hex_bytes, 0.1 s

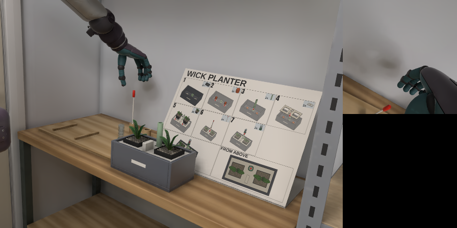R -118 208 1172, 12 99 7, 67 -13 73, 64, tips 15 7 124, 21 86 125, 4 86 125, -12 87 122, -28 89 109. Base. Camera 410, 2 26 96, 100 -7 0

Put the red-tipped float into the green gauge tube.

7F680380680080080055A800800800800800800800800800800800800800800800800800800
